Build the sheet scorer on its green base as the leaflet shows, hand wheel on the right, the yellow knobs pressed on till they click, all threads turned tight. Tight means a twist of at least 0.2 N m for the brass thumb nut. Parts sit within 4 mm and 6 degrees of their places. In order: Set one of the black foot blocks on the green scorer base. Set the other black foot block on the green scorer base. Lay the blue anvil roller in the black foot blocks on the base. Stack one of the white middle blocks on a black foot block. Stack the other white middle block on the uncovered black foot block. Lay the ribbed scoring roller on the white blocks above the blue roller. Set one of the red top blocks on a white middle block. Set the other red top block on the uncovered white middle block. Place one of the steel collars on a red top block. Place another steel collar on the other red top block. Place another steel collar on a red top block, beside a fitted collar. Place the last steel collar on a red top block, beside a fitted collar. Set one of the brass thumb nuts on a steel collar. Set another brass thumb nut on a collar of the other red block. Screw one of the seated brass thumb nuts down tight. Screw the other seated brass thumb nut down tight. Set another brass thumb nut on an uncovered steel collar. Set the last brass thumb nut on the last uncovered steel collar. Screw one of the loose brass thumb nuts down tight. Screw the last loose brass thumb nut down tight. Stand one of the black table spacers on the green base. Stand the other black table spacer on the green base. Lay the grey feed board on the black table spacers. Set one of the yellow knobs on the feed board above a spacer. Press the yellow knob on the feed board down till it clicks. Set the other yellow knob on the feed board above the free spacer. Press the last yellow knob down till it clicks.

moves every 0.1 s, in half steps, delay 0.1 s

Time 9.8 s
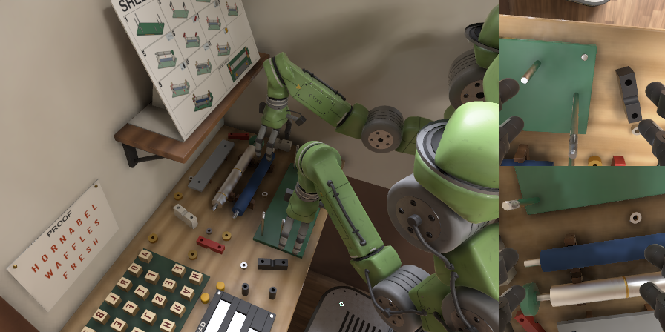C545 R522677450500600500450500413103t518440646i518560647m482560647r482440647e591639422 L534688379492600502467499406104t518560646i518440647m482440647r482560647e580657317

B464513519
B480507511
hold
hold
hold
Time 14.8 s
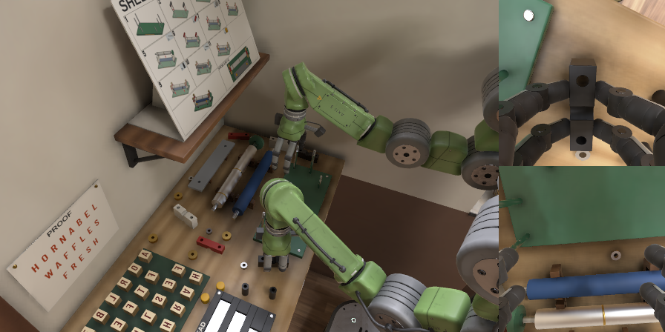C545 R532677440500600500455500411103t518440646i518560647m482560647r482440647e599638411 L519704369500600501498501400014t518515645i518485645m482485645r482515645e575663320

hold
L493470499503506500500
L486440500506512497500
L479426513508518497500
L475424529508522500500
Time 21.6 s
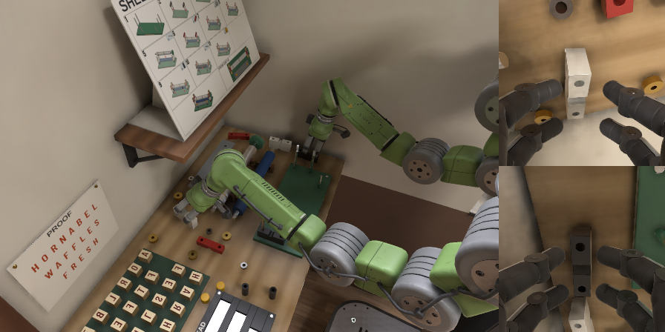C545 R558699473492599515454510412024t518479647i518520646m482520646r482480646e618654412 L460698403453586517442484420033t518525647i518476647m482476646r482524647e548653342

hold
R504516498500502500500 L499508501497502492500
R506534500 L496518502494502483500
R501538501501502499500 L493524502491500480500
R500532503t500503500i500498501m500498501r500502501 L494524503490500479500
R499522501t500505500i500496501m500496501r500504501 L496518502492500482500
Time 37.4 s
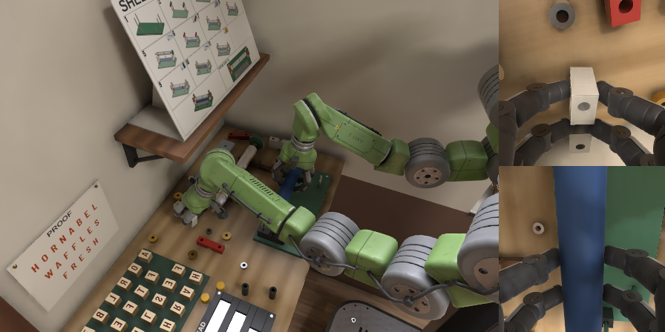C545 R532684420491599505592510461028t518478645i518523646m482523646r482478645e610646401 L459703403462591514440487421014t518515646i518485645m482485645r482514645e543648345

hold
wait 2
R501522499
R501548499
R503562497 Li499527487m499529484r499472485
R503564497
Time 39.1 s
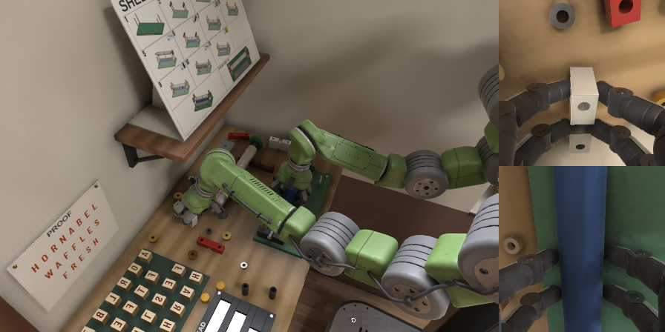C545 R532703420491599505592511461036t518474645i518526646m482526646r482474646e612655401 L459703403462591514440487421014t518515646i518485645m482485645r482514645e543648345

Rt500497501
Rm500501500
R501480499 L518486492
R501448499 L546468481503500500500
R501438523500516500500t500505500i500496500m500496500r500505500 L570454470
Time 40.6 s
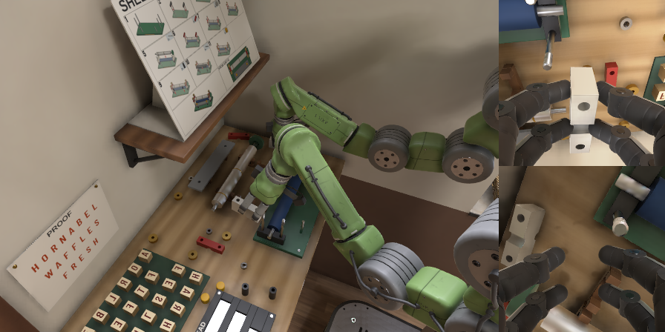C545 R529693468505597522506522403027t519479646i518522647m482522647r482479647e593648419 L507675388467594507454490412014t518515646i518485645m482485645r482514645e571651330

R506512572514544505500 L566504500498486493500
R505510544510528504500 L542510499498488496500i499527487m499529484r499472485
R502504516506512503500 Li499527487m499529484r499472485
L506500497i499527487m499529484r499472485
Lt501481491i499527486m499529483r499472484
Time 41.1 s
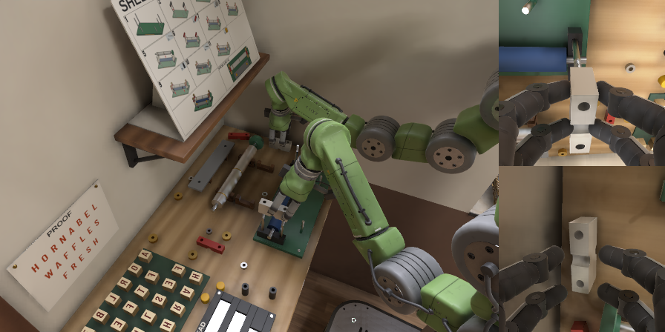C545 R530696485510595529471530409027t519478647i518522647m482521647r482479647e588647426 L522675388470595502463491407014t518515646i518485645m482485645r482514645e576650327

Li499527486m499529483r499472484
Li499527487m499529484r499472485
hold
R500500500 L501500501
hold
hold
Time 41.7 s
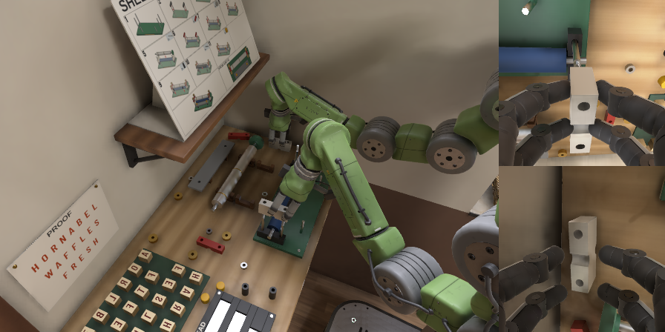C545 R530696485510595529471531409027t519479647i518522647m482521647r482479647e588648426 L522675388471596502463491407014t519515646i518485646m482485645r482514645e576650327

hold
R504516501 L500502497501500499500
R506532506 L499506499
R506536508 L499506499
R504532510501502501500t500503500i500497500m500497500r500503500 L501506499
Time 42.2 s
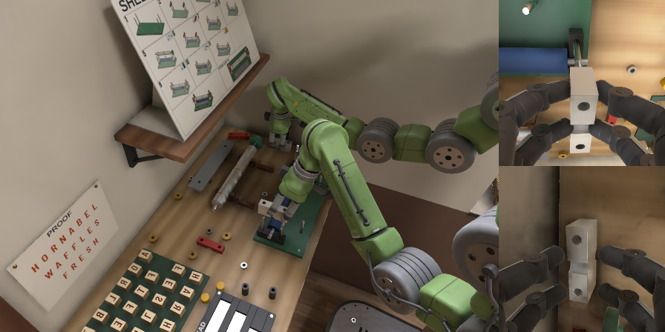C545 R530701487510595529471531409027t519479647i518522647m482521647r482479647e588649426 L522676388471596503463491407014t519515646i518485646m482485645r482514645e576650327

R506522506t500505500i500495500m500494500r500505500 L503506497
R503508500i500495500r500505500 L503504497
R501500499t500505500i500495500m500494500r500505500 L503506497
R501500499t499500500i500499500m500498500r500501500 L501508499
Rt500508497i500487495m500487495r500513495
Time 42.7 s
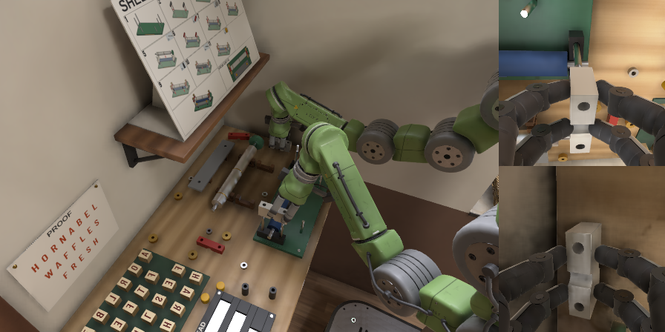C545 R531705488509595530470531410019t519483647i518518647m482517647r482482647e589650426 L522678388471596503463491407014t519515646i518485646m482485645r482514645e576652327

Rt500517492i500476489m500476488r500525488
R501496499t500523489i500469483m500468482r500533482
R503492497i500470484
R501484499r500530485
R500476497t500519491
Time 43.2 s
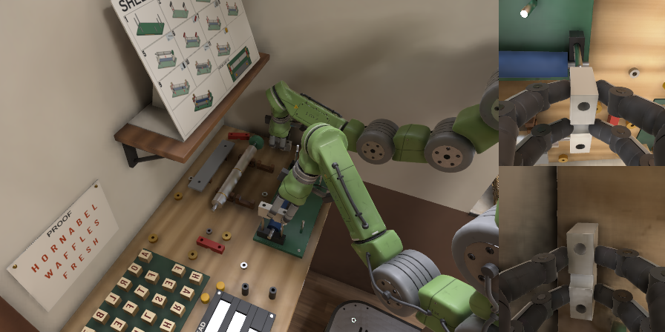C545 R531705488510595530470531410014t519486645i518516646m482515646r482485645e589650426 L522678388471596503463491407014t519515646i518485646m482485645r482514645e576652327

R500480497i500469484m500468483
hold
hold
R512472484 L500522497
R523442470497500500500e508502491 L501548499e507518487
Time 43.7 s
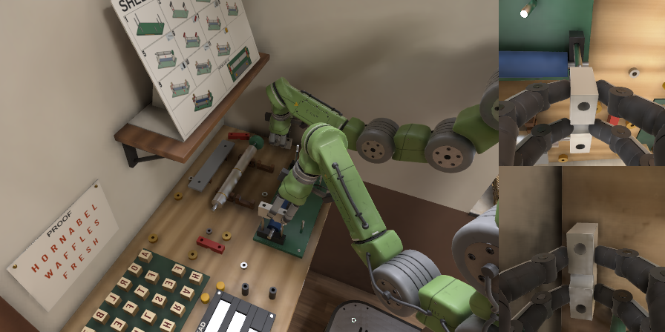C545 R531701488510595530470531410014t519485645i518516646m482515646r482485645e589649426 L522679388471596503463492407014t519515646i518485646m482485645r482514645e576652327

R530424457494502500500 L500560497501500501500
R536416451493502502500 L500562497
R541422442492504503500 L500554497
R542430433492506503500 L501540499t500486494i500521491m500523489r500478490
R539446424492508503500 L501522499t500495498i500508497m500508497r500492497
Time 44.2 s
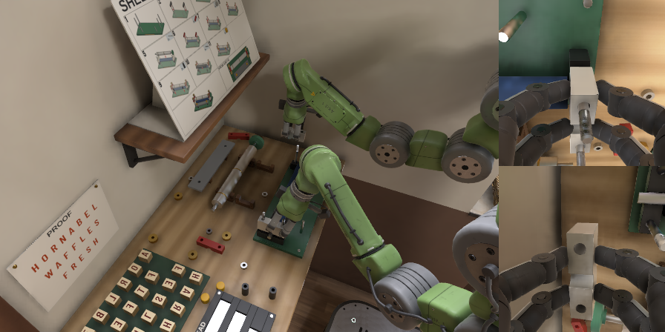C545 R541681475507597525468526409014t519485645i518516646m482515646r482485645e596648421 L522695388471596503463492407014t519515646i518485646m482485645r482514645e578659324

R535460420490508502500 L500508497t500501500i500499500m500499500r500501500
R525478430492506500500 Lt500501500i500499500m500499500r500501500
R514492447493504499500 Lt500502500i500498500m500499500r500501500
R505500472 L500502500t500502500i500498500m500499500r500502500
Lt500503500i500497500m500498500r500503500
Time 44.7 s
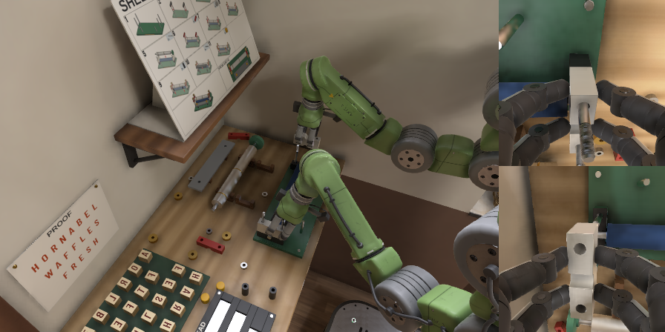C545 R548674458507598518463520409014t519486645i518516646m482515646r482485645e605643412 L522696388471596503463492407019t519518646i518482646m482483646r482516646e578660323

Lt500502500m500498500
R503498497 Li500499500
Lt500501500i500498500m500498500r500502500
Lt500502500m500498500r500503500
Ri500469483m500468482r500529486 Lt500502501m500497501r500503501
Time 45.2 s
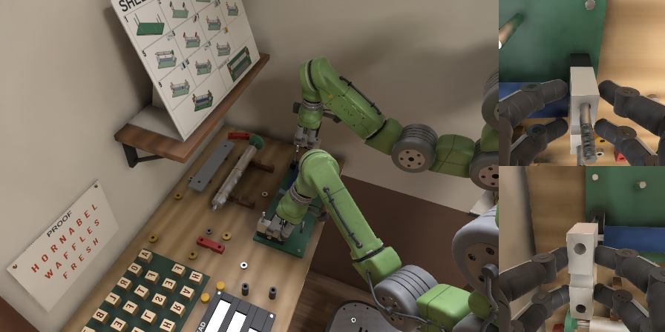C545 R548675457507598518463519409014t519485645i518516646m482515646r482485645e605643412 L522697388471596503463492407025t519520646i518480646m482480646r482520646e578660323

R501500499 L501486499i500498501
R501506499 L501464499
R501508499 L501446499
R501504499 L501438499
R501502499e501496499 L501440499e495486509
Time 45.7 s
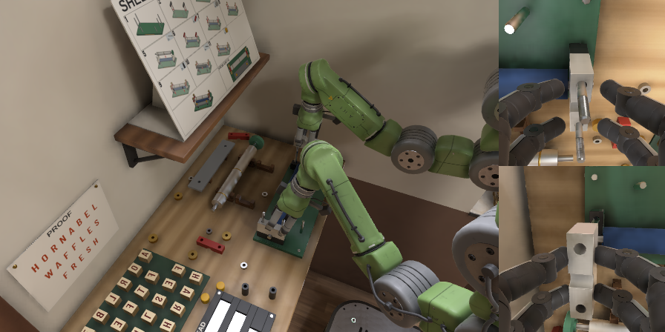C545 R548676457507598518463519409014t519485645i518516646m482515646r482485645e606644412 L522688388471596503463492407029t519522647i518477647m482478647r482522647e578657324

R501504499 L501452499
R501506496 L500468500
R500506497e501498499 L501486499
R501504499
hold
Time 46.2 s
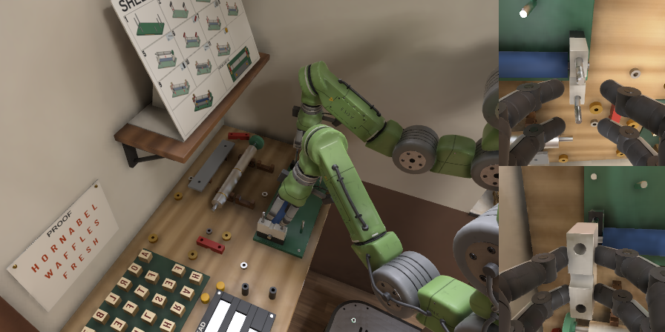C545 R548678457507598518463519409014t519485645i518516646m482515646r482485645e606644411 L522679388471596503463492407029t519522647i518477647m482478647r482522647e576653327

hold
hold
R501522499 Le500492500
R501548499e506526497
R501560499e510528493
R501562499e507534496 L501498499e499500501
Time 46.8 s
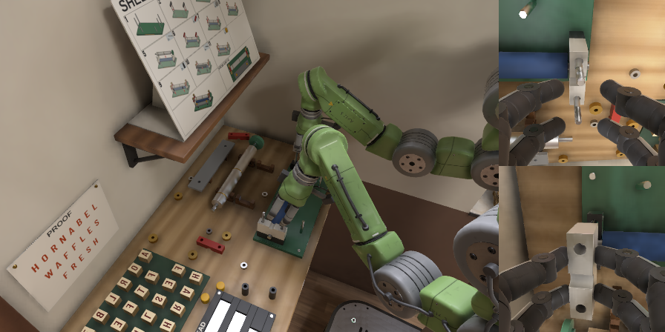C545 R548683457508598518463519409014t519485645i518516646m482515646r482485645e607647411 L522679388471596503463492407029t519522647i518477647m482478647r482522647e577652326

R501552499e503520497 Le500496500
R501538499t500515494i500476489m500475488r500522491
R501522499t500505498i500491497m500491497r500508498
Rt500499500i500501500m500501500r500499500
R501502499t500499500i500501500m500501500
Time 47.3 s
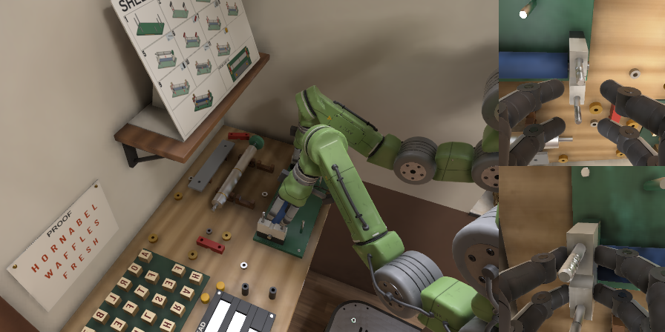C545 R548696457507598518463519409015t519485646i518516646m482516646r482484646e609652410 L522679388471596503463492407029t519522647i518477647m482478647r482522647e577652326

Rt500498500i500502500m500502500r500499500
Rt500498500i500502500m500502500r500499500
Rt500497500i500504500m500504500r500497500
hold
Ri500502500m500503500
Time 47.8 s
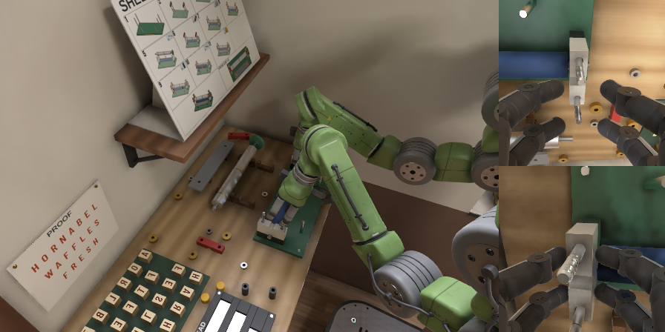C545 R548697457507598518463519409022t519482646i518519646m482519647r482482646e609652410 L522679388471596503463492407029t519522647i518477647m482478647r482522647e577652326

R500492497t500498500i500501500m500502500r500498500 L504498496
R500466497i500501500r500498500e494492503 L521500490
R501438499e487480507 L541502483
R500420497500496500500t500499501 L553506476
R490422496497488500500t500496501i500503500m500503500r500496501 L557508472
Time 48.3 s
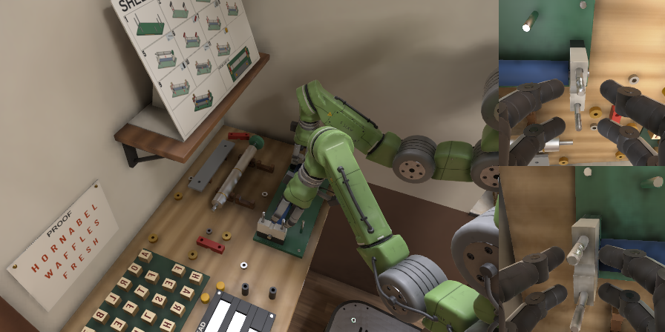C545 R548690457507598518463519409027t519479646i518522646m482522647r482478646e608650410 L526679386471596503463492407029t519522647i518477647m482478647r482522647e579652323

R457452493496464502500t500491500i500509500m500509500r500491500 L548508476
R422484492496440502500t500490500i500510500m500510500r500490500 L534506485
R409508491497428503500 L517504491
R412518491499426504500r500496500
R420522488502426507500
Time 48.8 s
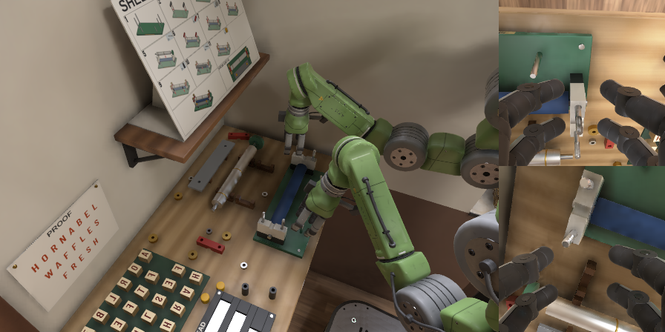C545 R533680455500599516501516401046t519469647i518531647m482531647r482469646e599643413 L537681382471596503463492407029t519522647i518477647m482478647r482522647e584654316

R425526486506426508500
R426530485507426510500
R425532483510428510500
R422536483512430508500e475504501
R423538488513432510500e475500501
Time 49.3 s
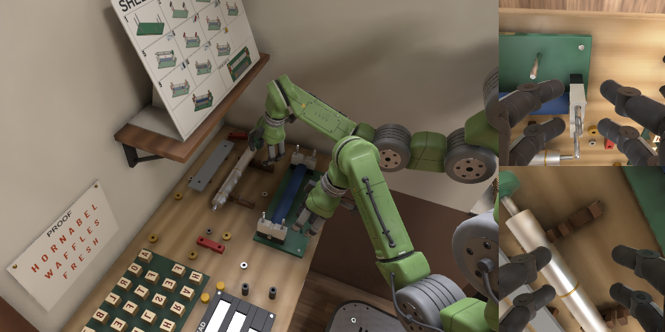C545 R511687451484598514563522425048t519468647i518533647m482532647r482468646e590645414 L537681382471596503463492407029t519522647i518477647m482478647r482522647e584653316

R438536490510444510500
R459530494509460508500
R480516498504478507500
R496504499502492504500
hold
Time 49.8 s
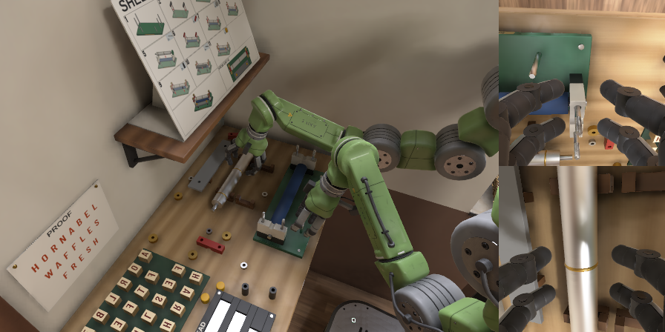C545 R496695449473595512587530462049t519468647i518533647m482532647r482468646e585645414 L537681382471596503463492407029t519522647i518477647m482478647r482522647e584653316

hold
R497518503
R493534504
R492538506
R493534504t500503500i500497500m500497500r500503500
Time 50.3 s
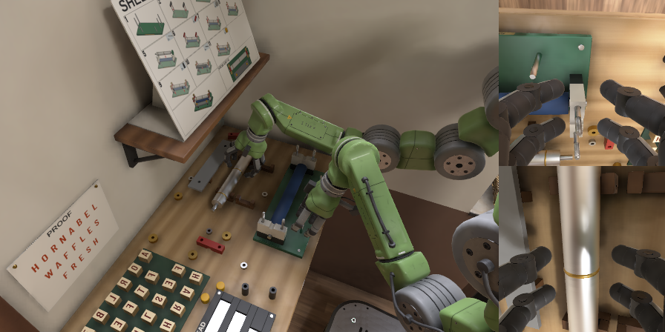C545 R495699450472595512587531462049t519468647i518533647m482532647r482468646e585646415 L537681382471596503463492407029t519522647i518477647m482478647r482522647e584653316

R496520502t500508500i500492500m500491500r500508500
R499508499t500506500i500495500m500495500r500505500
R501502499t500510497i500485496m500484496r500515496
Rt500502500i500498500m500498500r500501500
Rt500499500i500496500m500499500
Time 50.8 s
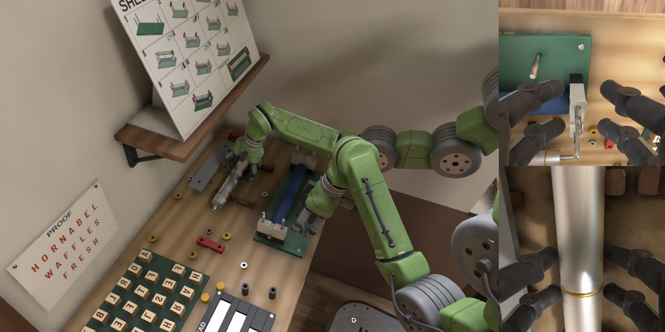C545 R494705450472595512587531462035t519475646i518526646m482525646r482475646e584647415 L537681382471596503463492407029t519522647i518477647m482478647r482522647e584653316

Rt500511497i500486496m500485495r500516495
R501496499t500526489i500465484m500464483r500536483
R500492500t500538480i500452469m500451468r500551468
R501482499
R501474499r500548469
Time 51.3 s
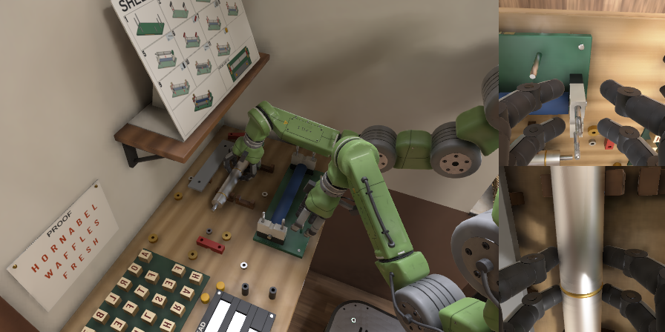C545 R494705451472595512587531462029t519477646i518522645m482522646r482477645e584647415 L537681382471596503463492407029t519522647i518477647m482478647r482522647e584653316

R503466497500500503500i500452469m500451468r500547470
R503466497
R504472498
R503484500
hold
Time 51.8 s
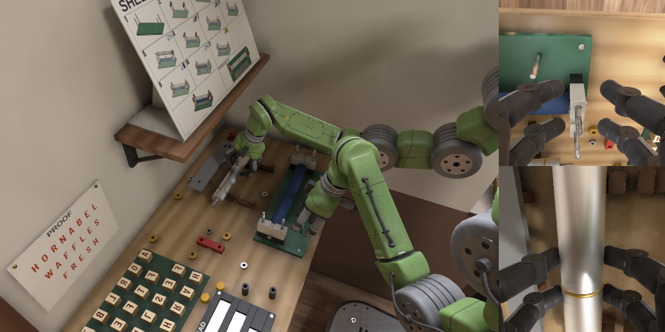C545 R494700450471595512587531462028t519478645i518523645m482522646r482478645e584646415 L537681382471596503463492407029t519522647i518477647m482478647r482522647e584653316

hold
R519472485498498496500
R540450472496498493500
R557442463496498493500
R565444457496498493500
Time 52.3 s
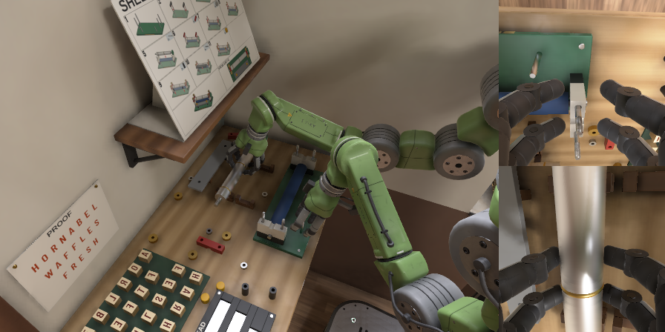C545 R498695448474596510588528462028t519478645i518523645m482522646r482478645e586646414 L537681382471596503463492407029t519522647i518477647m482478647r482522647e584653316

R570444456494500492500
R568442457494500492500
R570446456496500493500
R571450454494500494500
R577462454493500493500
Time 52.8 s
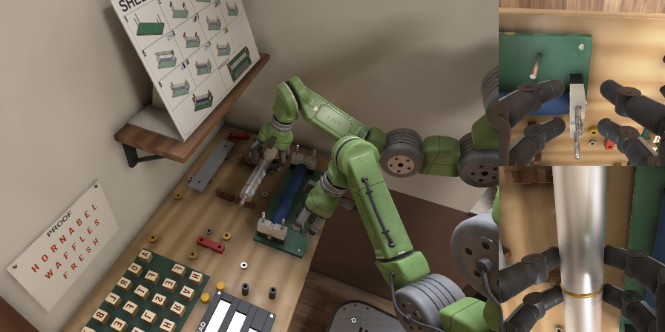C545 R517681437479598506590522462028t519478645i518523645m482522646r482478645e599645409 L537681382471596503463492407029t519522647i518477647m482478647r482522647e584653316

R578474456493498493500
R566496463496498493500
R546514475496498493500
R524512487
R508502494
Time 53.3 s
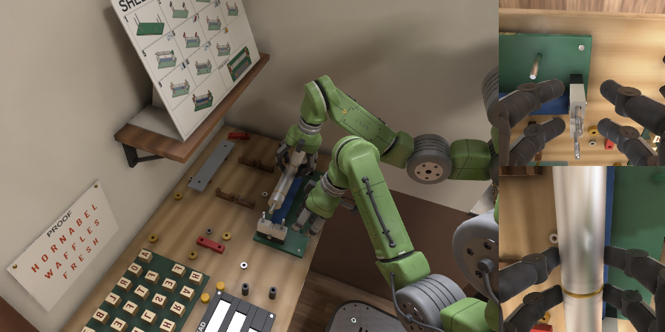C545 R534678428484599501591515462028t519478645i518522645m482522646r482478645e612645404 L537681382471596503463492407029t519522647i518477647m482478647r482522647e584653316

hold
hold
hold
hold
R504494498
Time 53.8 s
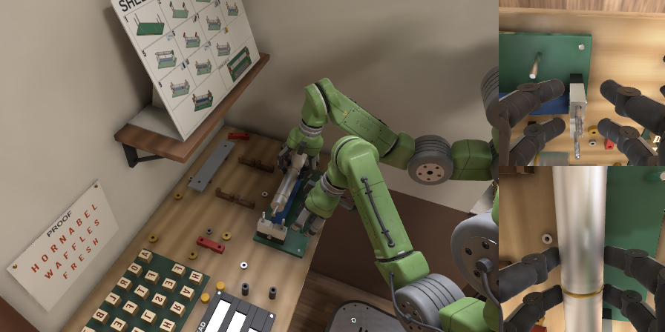C545 R535679427485599500591514462028t519478645i518522645m482522646r482478645e613645404 L537681382471596503463492407029t519522647i518477647m482478647r482522647e584653316

R504494498
hold
hold
R501498499499500501500
R501502499496498502500
R501502499
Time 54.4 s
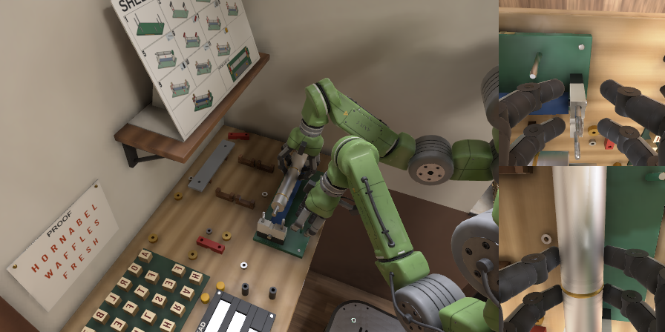C545 R535680427485599500591514462028t519478645i518522645m482522646r482478645e613645404 L537681382471596503463492407029t519522647i518477647m482478647r482522647e584653316

R501500499
R501500499
R503500497
R503500497
R503500497
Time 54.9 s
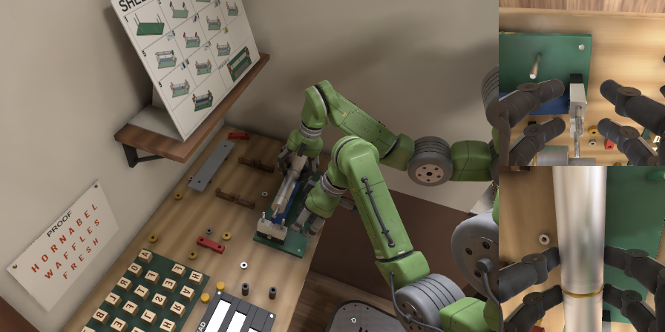C545 R535682427485599498592514463028t519478645i518522645m482522646r482478645e613646404 L537681382471596503463492407029t519522647i518477647m482478647r482522647e584653316

R501498499
Rt499534482i500452468
hold
hold
R503516497
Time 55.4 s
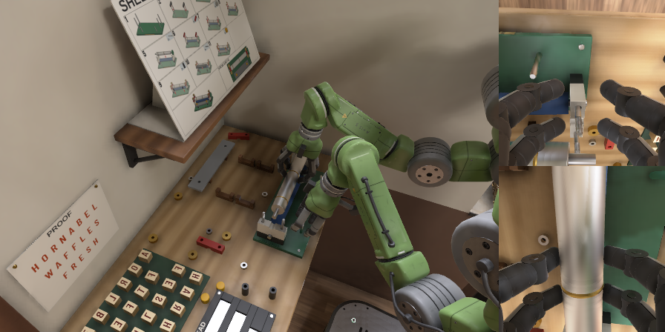C545 R535683427484599498592514463028t518478645i518522645m482522646r482478645e613647404 L537681382471596503463492407029t519522647i518477647m482478647r482522647e584653316

R503538497
R503542497
R501536499t500527488i500461479m500460479r500538480
R501522499t500510497i500485495m500485495r500514495
Rt500499500i500500501m500500499r500500501
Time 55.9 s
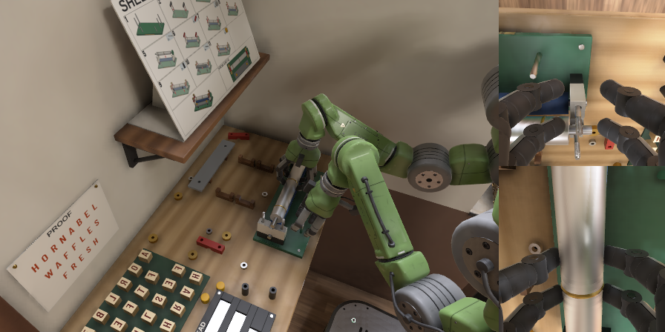C545 R535692427485599499592514463028t518478645i518523645m482523646r482478645e615652403 L537681382471596503463492407029t519522647i518477647m482478647r482522647e584653316

R501498499t500498500i500501500m500501500r500499500
Rt500498500i500501500m500501500r500499500
Rt500498500i500501499m500502500r500499499
Rt500496500i500503500m500504500r500497500
Rt500497500i500503500m500503500r500497499
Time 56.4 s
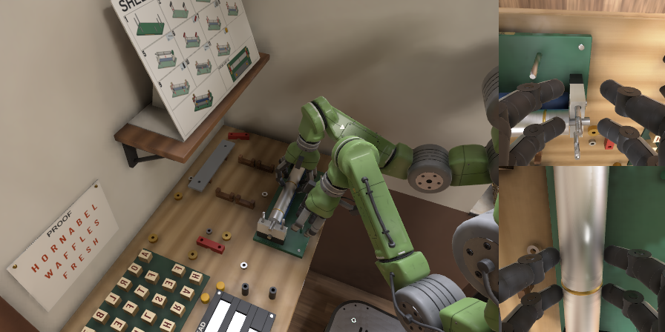C545 R535693427484599499592514463034t518475645i518525646m482525646r482475646e615652403 L537681382471596503463492407029t519522647i518477647m482478647r482522647e584653316

Rt500499500i500502500
Rt500499500i500502500m500502500r500497500
R501500499t500498501i500502500m500502500
Rm500503500r500498501
Rt500498501i500502501
Rr500499501
hold
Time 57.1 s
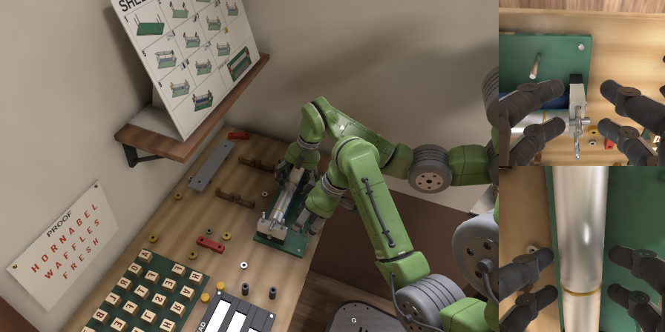C545 R535693427484599498592514463044t518470647i518530646m482530646r482470646e615652403 L537681382471596503463492407029t519522647i518477647m482478647r482522647e584653316

R503482500 L501492499
R503452500 L501478499
R507440493 L501470499
R515450484 L501472499
R518470484 L503480500
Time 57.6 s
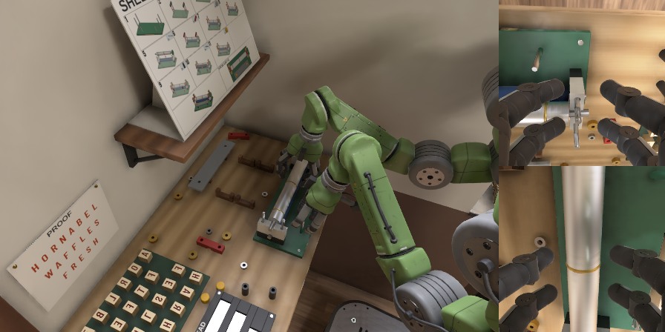C545 R536684427484599499592514463045t518470647i518531647m482531646r482470647e614649403 L537677382471596503463492407029t519522647i518477647m482478647r482522647e584651316

R511488491 L501490499
R503496497
hold
hold
B503502503
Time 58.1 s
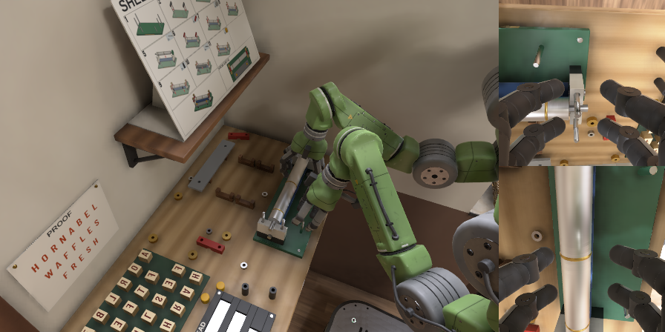C545 R538681425484599498592514463045t518470647i518531647m482531646r482470647e616647403 L537675382471596503463492407029t519522647i518477647m482478647r482522647e583650317

B514507510
B527514520
B538520528
B542523532
B540522530
